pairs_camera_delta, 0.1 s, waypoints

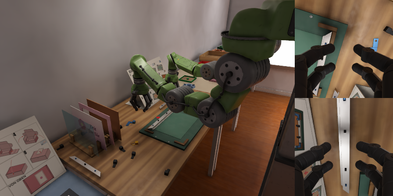R 172 -42 1424, -1 88 47, 82 27 -50, 40, tips 18 -28 147, 18 28 147, -18 28 147, -18 -28 147. L -32 54 1078, 6 90 43, -94 -10 33, 29, tips 18 23 146, 18 -23 146, -18 -22 146, -18 23 146. Base. Camera 668, -3 -90 -44

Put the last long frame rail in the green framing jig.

R: position x=-7 y=+10 z=-11 rotation rx=-0.6 ry=+0.6 rz=-0.3 grip=-1 thumb thumb_x=+0 thumb_y=+0 thumb_z=+0 index index_x=+0 index_y=+0 index_z=+0 middle middle_x=+0 middle_y=+0 middle_z=+0 ring ring_x=+0 ring_y=+0 ring_z=+0 | L: position x=+0 y=+0 z=+0 rotation rx=+0.0 ry=+0.2 rz=+0.1 grip=-1 thumb thumb_x=+0 thumb_y=-1 thumb_z=+0 index index_x=+0 index_y=+0 index_z=+0 middle middle_x=+0 middle_y=+0 middle_z=+0 ring ring_x=+0 ring_y=-1 ring_z=+0 | base forward=+0 left=+0 turn_left=+0.0
